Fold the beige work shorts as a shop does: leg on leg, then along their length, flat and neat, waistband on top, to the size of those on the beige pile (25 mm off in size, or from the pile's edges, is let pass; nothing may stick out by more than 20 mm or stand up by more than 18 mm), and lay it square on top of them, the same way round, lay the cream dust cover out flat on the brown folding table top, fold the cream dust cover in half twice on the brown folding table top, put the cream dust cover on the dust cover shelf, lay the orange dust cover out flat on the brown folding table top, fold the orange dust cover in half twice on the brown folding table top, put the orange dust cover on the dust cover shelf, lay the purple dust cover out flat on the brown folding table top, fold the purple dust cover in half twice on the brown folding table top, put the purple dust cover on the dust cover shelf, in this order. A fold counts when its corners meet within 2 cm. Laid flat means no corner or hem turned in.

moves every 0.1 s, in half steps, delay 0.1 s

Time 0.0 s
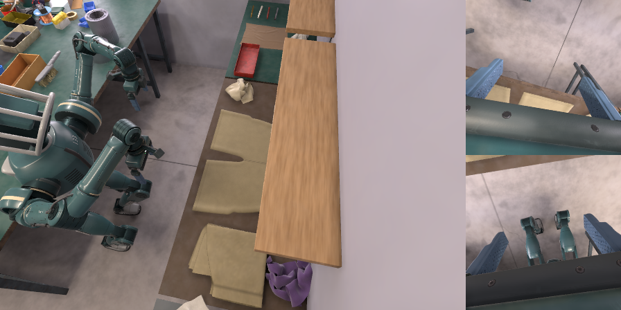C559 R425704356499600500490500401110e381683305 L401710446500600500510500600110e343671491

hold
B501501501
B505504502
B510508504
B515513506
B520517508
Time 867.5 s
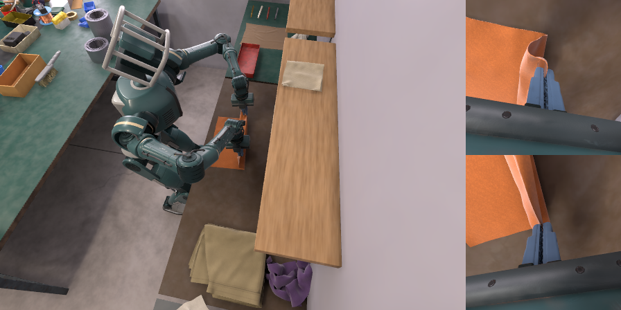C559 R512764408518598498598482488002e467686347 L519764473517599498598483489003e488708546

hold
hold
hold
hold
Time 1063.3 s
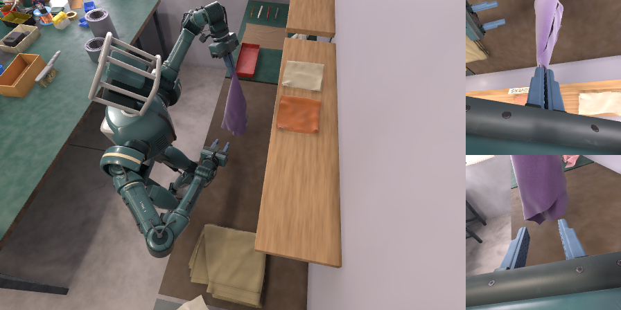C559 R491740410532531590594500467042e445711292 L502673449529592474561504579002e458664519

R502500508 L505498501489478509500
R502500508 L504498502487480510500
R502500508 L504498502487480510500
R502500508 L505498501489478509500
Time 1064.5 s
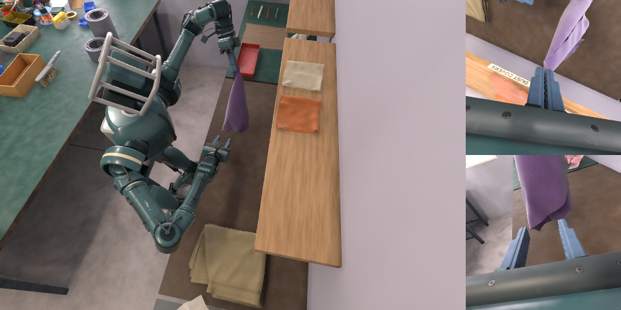C559 R492740415529530591595501469042e449712296 L505672450525589463517533593002e458666522

hold
hold
hold
hold
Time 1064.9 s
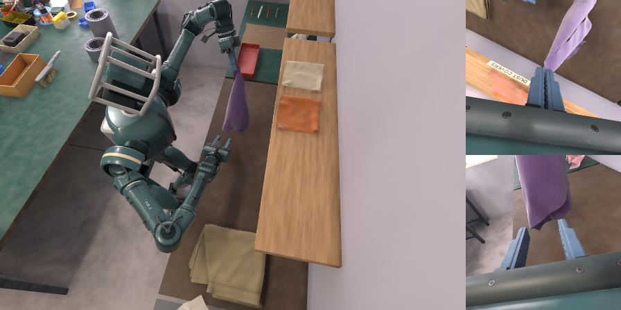C559 R492740415529530591595501469042e450712296 L505672451526589462516535593002e457667522

hold
hold
hold
hold
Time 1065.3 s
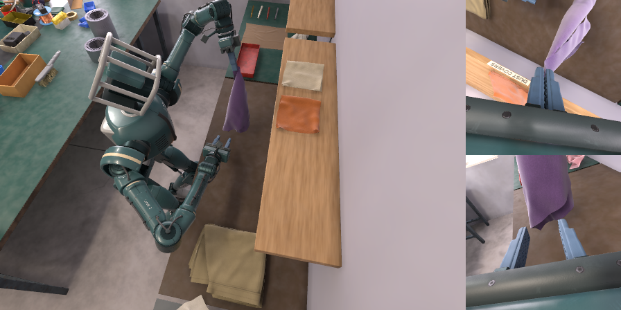C559 R492740415529530591595501469042e450712296 L505672451526589462516535593002e457667522

hold
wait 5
L499502498499494503500
L499502498497486506500
L498500501495480507500
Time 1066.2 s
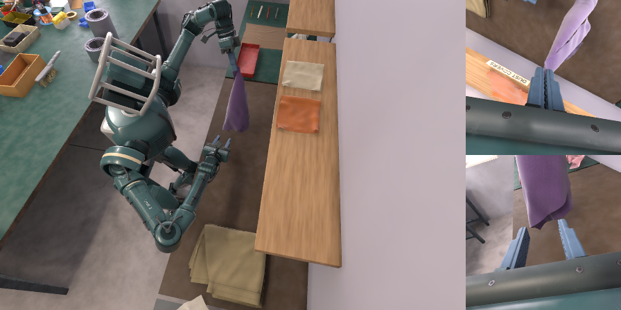C559 R492740415529530591595501469042e450712296 L505672450526589463510536593002e457666522

L498500501495474507500
L498500501493472508500
L497500499493472508500
L497500499493472508500
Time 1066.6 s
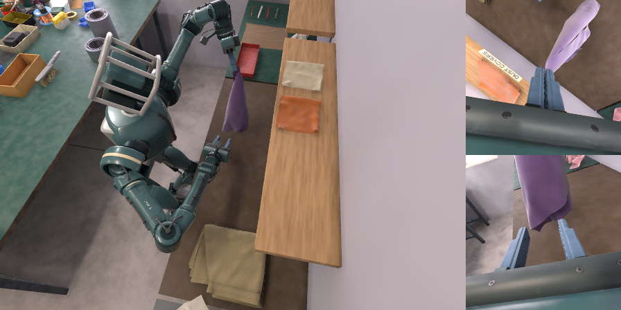C559 R492740415529530591595501469042e450712296 L504672451527589464489540591002e456666522

L497500499493472508500
L498502501494472510500
L498502501494474510500e490492499
L497500499493474508500
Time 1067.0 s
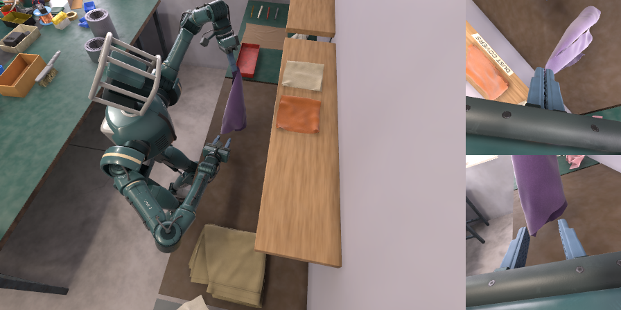C559 R492740415529530591595501469042e450712296 L504672451528590466468543585002e455665522

L497498499493472508500
L498500501493472508500
L500500500493472508500
L498500501493472508500
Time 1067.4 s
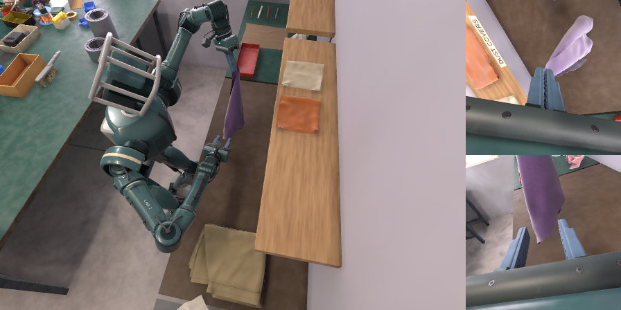C559 R492740415529530591595501469042e450712296 L504672451530590467448544573002e454664522

L497500499493472508500e506502499
L497500499493472508500
L500500500493472508500
L498500501493472508500
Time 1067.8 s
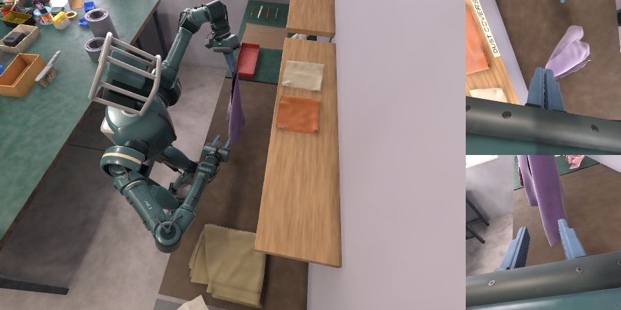C559 R492740415529530591595501469042e450712296 L503672451531590469431544558002e454664522

L497500499493472508500
L497500499493472508500
L498498501492472507500
L498500501492472507500e506504499
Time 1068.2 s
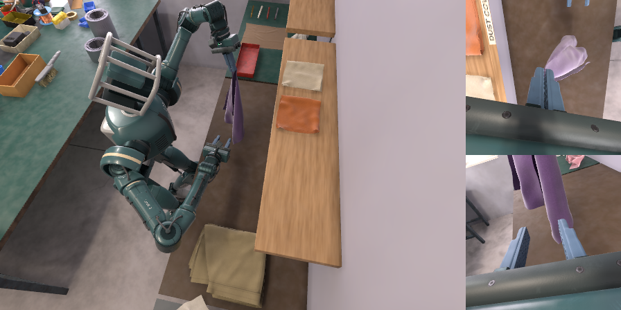C559 R492740415529530591595501469042e450712296 L503672451532590471418542539002e453663522

L498500501493472508500
L500500500495474507500
L498500501496478505500
L498500501496484505500
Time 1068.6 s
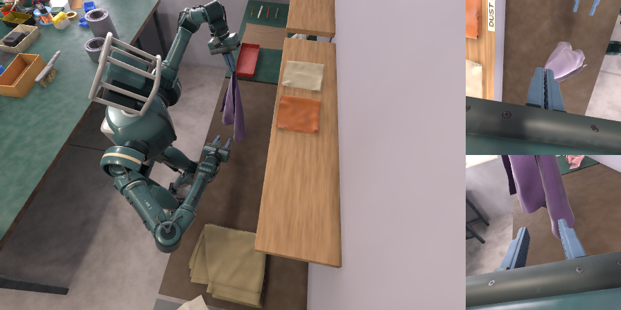C559 R492740415529530591595501469042e450712296 L502672451533591473410539520002e454662521

L501500502498490504500
L500500500
L500500500500498500500
hold
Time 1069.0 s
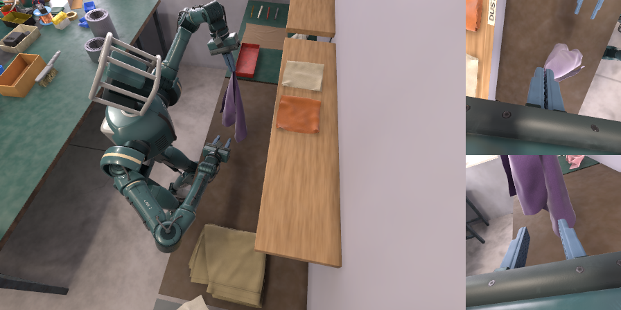C559 R492740415529530591595501469042e450712296 L502672451533591474409537516002e454662521

L500500500
hold
hold
hold
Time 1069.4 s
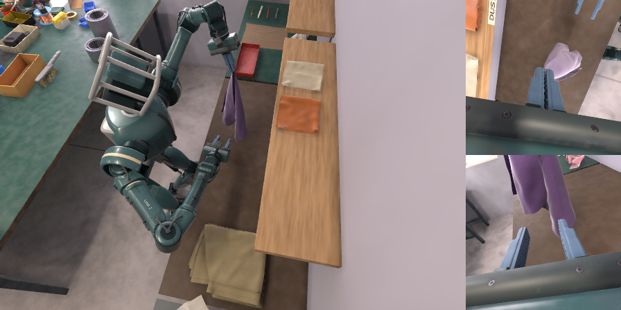C559 R492740415529530591595501469042e450712296 L502672451533591474409537515002e453662521

hold
hold
hold
hold
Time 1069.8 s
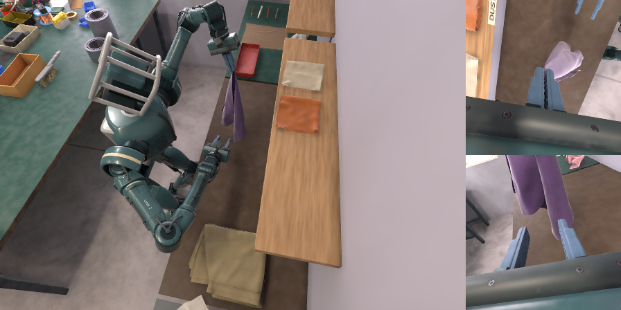C559 R492740415529530591595501469042e450712296 L502672451533591474409537515002e453662521

hold
hold
hold
L500498500503510498500
L502498499509524492500
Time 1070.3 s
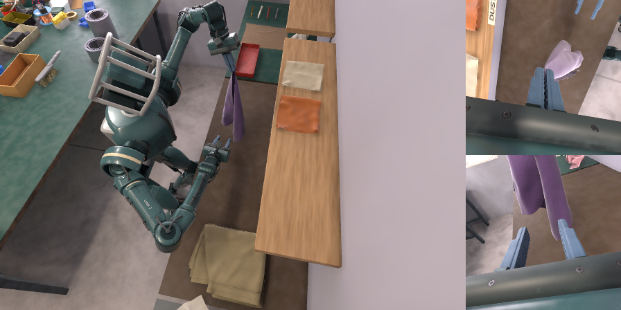C559 R492740415529530591595501469042e450712296 L502672451533591474409537516002e454662521

L502500496516536488500
L502500496522546485500
L502498496522550483500
L502498496522552483500e504500495
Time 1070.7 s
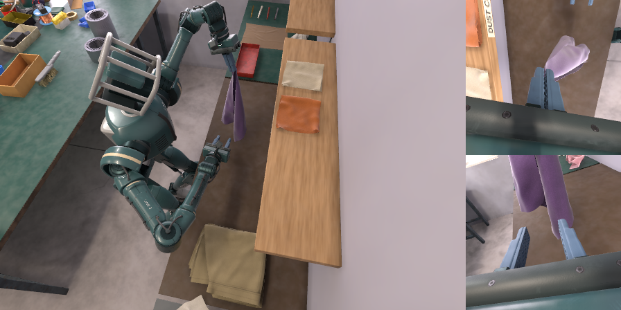C559 R492740415529530591595501469042e450712296 L503672450534591476422541547002e456663520

L502500496523552484500
L502498496523550484500
L502500496522550485500
L502500496522552485500
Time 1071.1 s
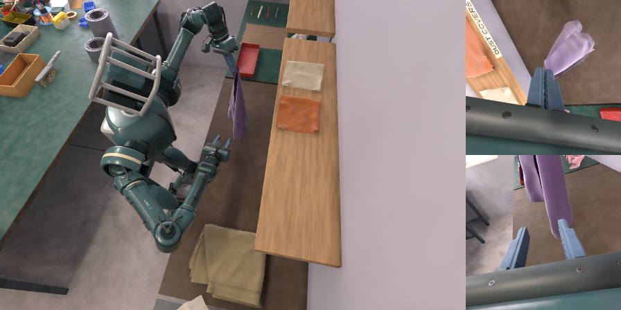C559 R492740415529530591595501469042e450712296 L503672449536591478452538579002e458663518

L503500498523552484500e505500497
L502500496524552486500
L501500497525552488500
L502500496525552488500
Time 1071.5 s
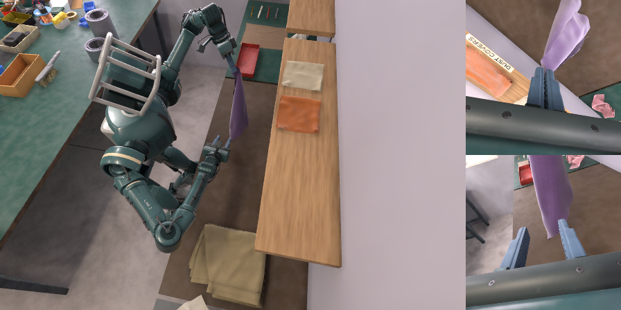C559 R492740415529530591595501469042e450712296 L504672449537591480490525596002e460663517

L502500496525550488500
L502500496524550489500e506500494
L502500496524552489500
L503500498525552488500
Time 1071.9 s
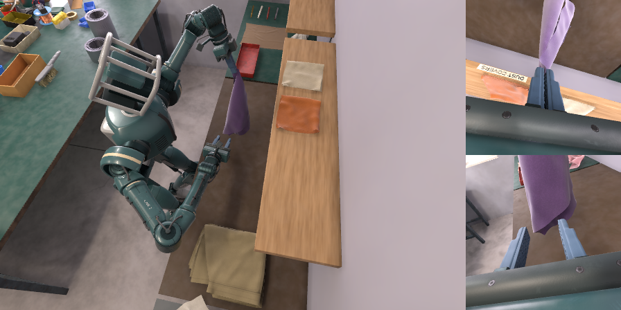C559 R492740415529530591595501469042e450712296 L504672448538591483529506595002e462663516

L503500498525552488500
L502500496525552488500
L501500495525552488500e503498494
L501500497526550492500
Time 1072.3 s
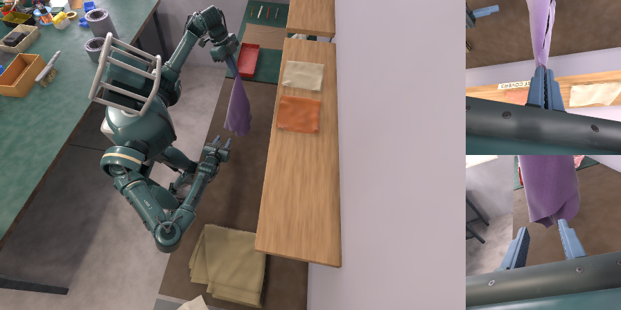C559 R492740415529530591595501469042e450712296 L505672447539591485563485576002e463664514

L501500497526550492500
L502502496527552491500
L502500496527552491500e499492494
L502498496526552492500e491486496
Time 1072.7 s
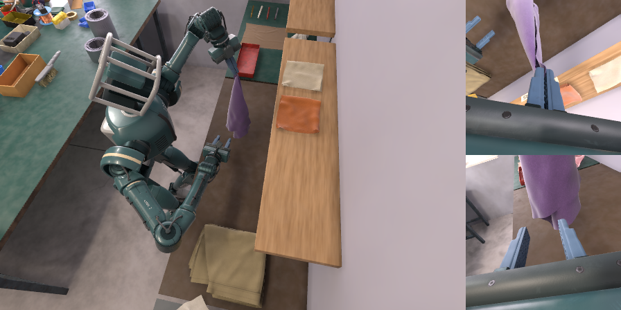C559 R492740415529530591595501469042e450712296 L505672446540591488585468541002e465663513

L501498497526550492500
L502500496527550491500
L504500495527552491500e503498494
L502500496527552494500e491490496
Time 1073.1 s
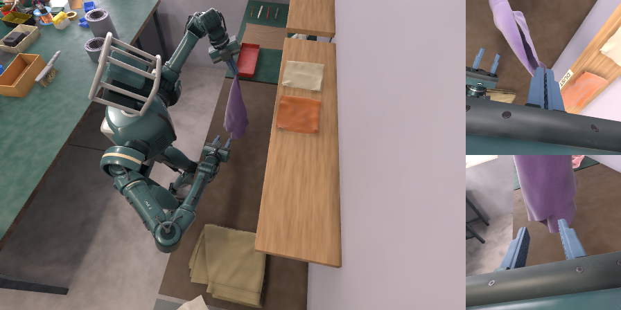C559 R492740415529530591595501469042e450712296 L506672445541591491591459499002e465662511

L501500497527552494500
L502500496527552494500e502496492
L504500495528550496500
L502500496528550496500e493488492
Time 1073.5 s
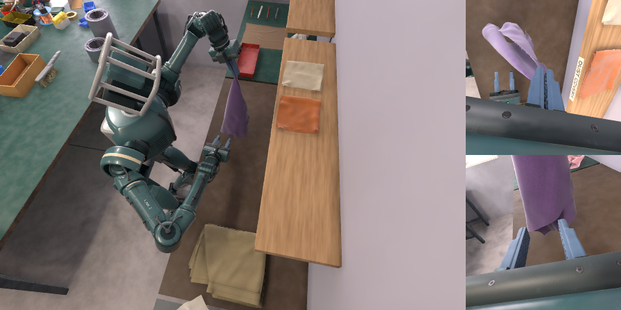C559 R492740415529530591595501469042e450712296 L506672445541591493581460456002e465661510

L501500497528552496500
L501498497528552496500e500494493
L502500496528550496500
L502500496528550496500e497492495
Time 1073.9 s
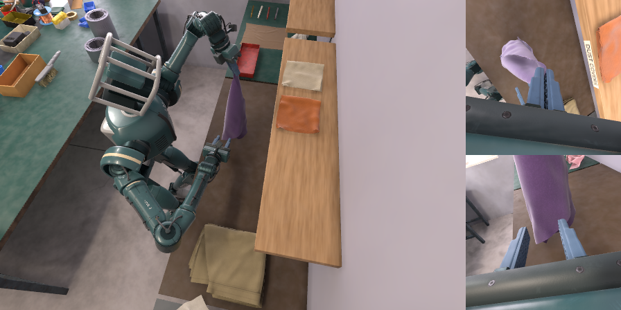C559 R492740415529530591595501469042e450712296 L507672444542591497552473419002e465660508

L502502496527552498500e493490495
L501500497527552498500
L503500498528552500500
L503500498528552500500e498492492
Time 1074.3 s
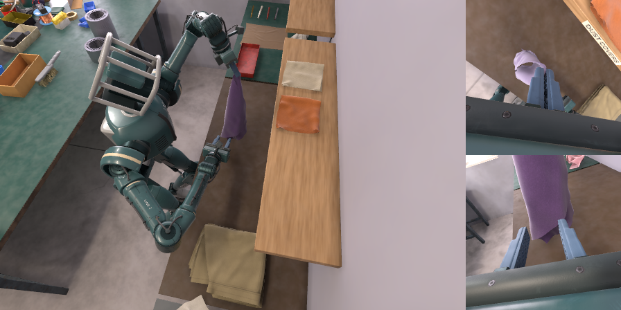C559 R492740415529530591595501469042e450712296 L507672443542591499521489403002e465659507

L502500496528552500500e489486493
L500498496527552498500
L502500496528552500500
L503500498526550501500e508500493
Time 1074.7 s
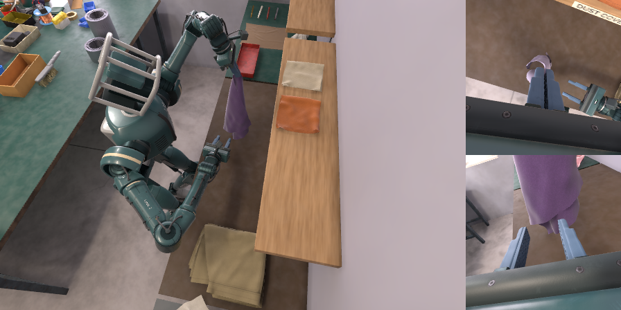C559 R492740415529530591595501469042e450712296 L507672443542591502482510402002e465657505

L502500499523546500500
L501500497521540500500
L502500496516530500500
L502500499512520500500
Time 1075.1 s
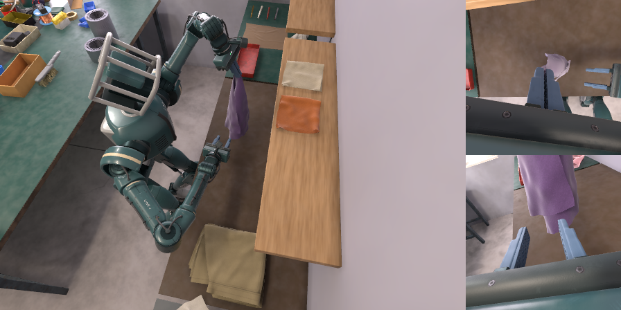C559 R492740415529530591595501469042e450712296 L508672442542591504452526416002e466658504

L500500500506510499500
L500500500502504499500
hold
hold
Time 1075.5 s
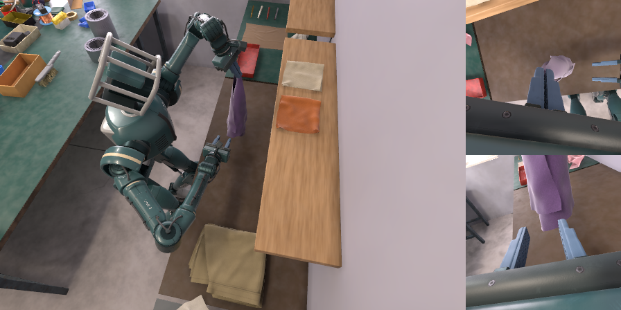C559 R492740415529530591595501469042e450712296 L508672442543590504446529421002e466658504

hold
hold
hold
hold
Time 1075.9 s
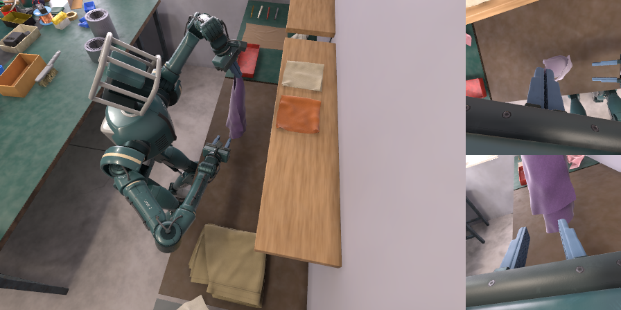C559 R492740415529530591595501469042e450712296 L508672442543590504446529421002e466658504

hold
hold
hold
hold
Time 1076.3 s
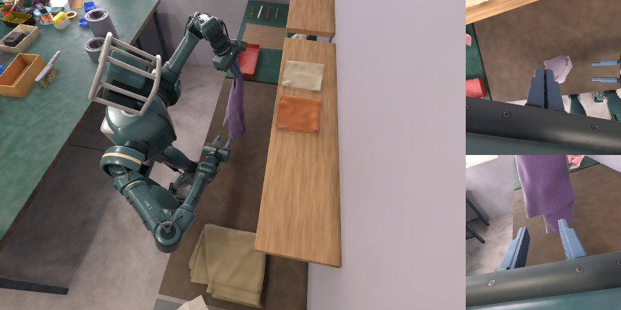C559 R492740415529530591595501469042e450712296 L508672442543590504446529421002e466658504

hold
hold
hold
hold
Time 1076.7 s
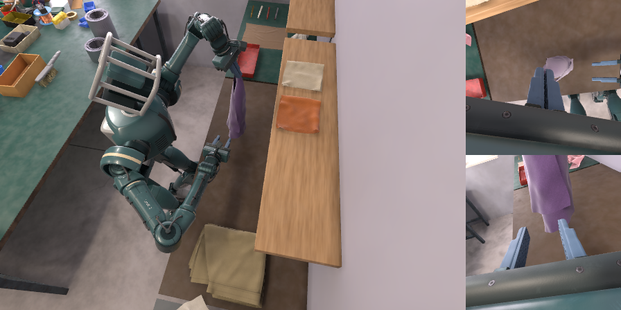C559 R492740415529530591595501469042e450712296 L508672442543590504446529421002e466658504

hold
hold
hold
hold
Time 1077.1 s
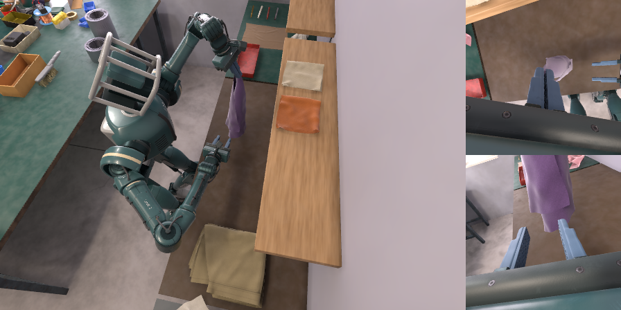C559 R492740415529530591595501469042e450712296 L508672442543590504446529421002e466658504

hold
hold
hold
hold
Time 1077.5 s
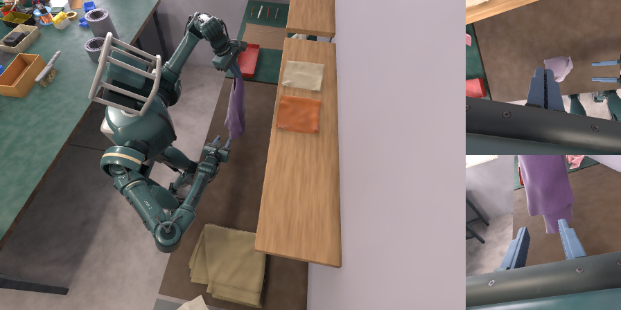C559 R492740415529530591595501469042e450712296 L508672442543590504446529421002e466658504

hold
hold
hold
hold
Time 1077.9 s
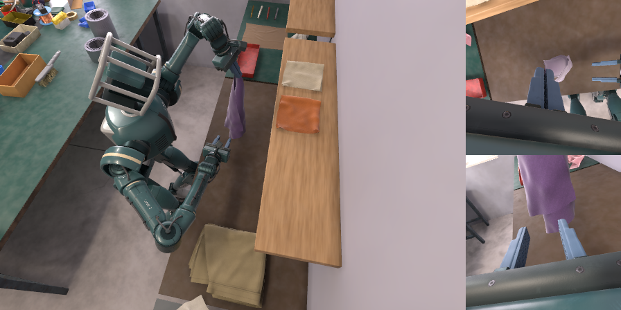C559 R492740415529530591595501469042e450712296 L508672442543590504446529421002e466658504

hold
hold
hold
hold
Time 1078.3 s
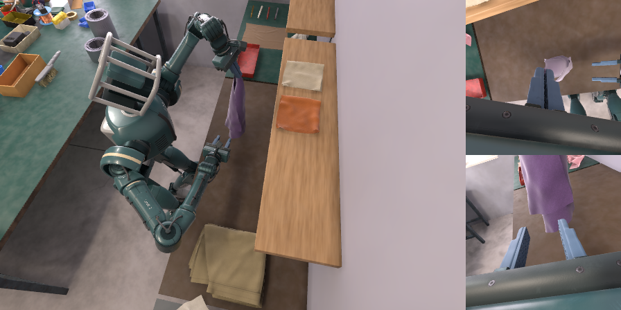C559 R492740415529530591595501469042e450712296 L508672442543590504446529421002e466658504

hold
hold
hold
hold
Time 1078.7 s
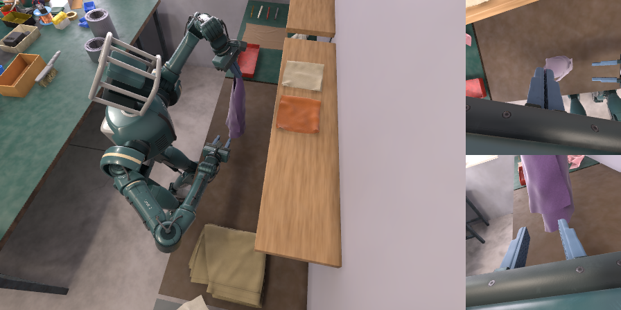C559 R492740415529530591595501469042e450712296 L508672442543590504446529421002e466658504

hold
R498502492499498498494e488524491 L493500495500506500500
R493500483500492500500e478538485 L487498489500514500500
R487498473502486499500e466554481 L477498481500520500500
R483496466503482498500e458564483 L470498476500526500500e495498503
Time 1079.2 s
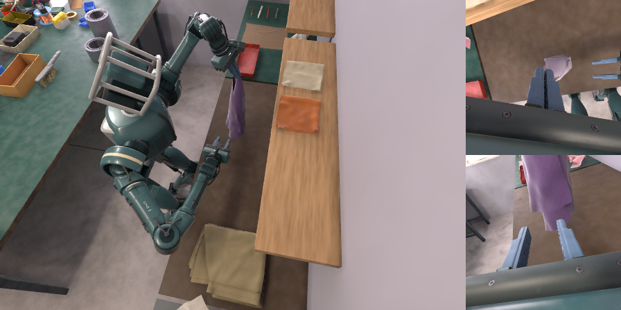C559 R491740413526530592596501473036e445719293 L506672441543590501441529425002e466658504

R480498465502480499500 L469496474500530500500e495496503
R478498466502480499500 L469496474500530500500
R480498470503480498500 L469500474500530500500
R480498470503480498500 L468498472498530501500
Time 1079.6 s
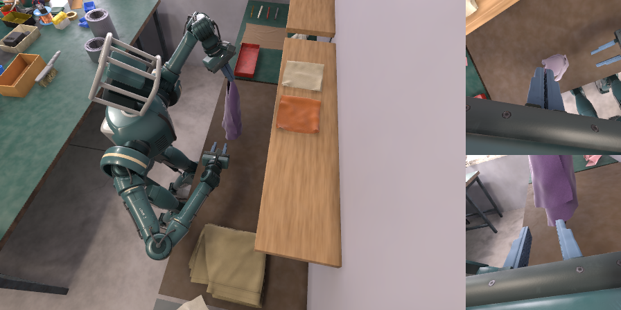C559 R487740405512528595599501487036e438729291 L500671435542590492426529440002e466658504

R481498472502480499500 L467500475499528503500
R479496475503480501500 L467500475501528502500
R480498477503480501500 L468500472500530500500
R479500475500480500500 L468500472500530500500e501498497
